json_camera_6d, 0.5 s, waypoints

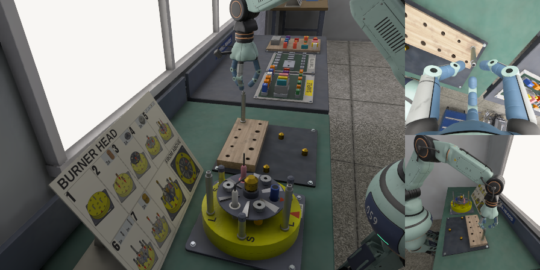R 145 -181 1089, 5 86 51, 38 -49 79, 32, tips 0 -24 146, 21 12 146, -21 12 147. Base. Camera 1448, -5 -86 -51
{"arm": {"position": [0.145, -0.181, 1.089], "rotation": [-0.925, -0.152, 0.348, 0.376, -0.489, 0.787], "gripper": 0.032, "thumb": [0.000, -0.024, 0.146], "index": [0.021, 0.012, 0.146], "middle": [-0.021, 0.012, 0.147]}, "base": [0.000, 0.000, 0.000]}

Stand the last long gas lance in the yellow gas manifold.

{"arm": {"position": [0.148, -0.130, 1.122], "rotation": [-0.925, -0.155, 0.346, 0.376, -0.493, 0.784], "gripper": 0.033, "thumb": [0.000, -0.024, 0.146], "index": [0.021, 0.012, 0.146], "middle": [-0.021, 0.012, 0.146]}, "base": [0.000, 0.000, 0.000]}
